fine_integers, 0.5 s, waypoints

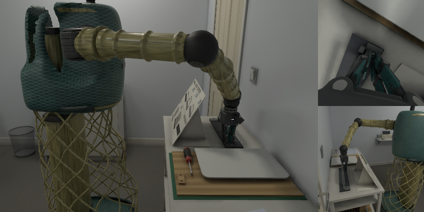R 739 -38 30, 0 0 -100, -95 -30 0, 12. Base. Camera 514 -1235 568, -10 95 -30, 99 11 1
73854,-3820,2959,25273,-18608,-24,1182,0,0,0

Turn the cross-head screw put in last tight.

72906,-4600,2960,30486,-7525,4,1469,-3,1,-1
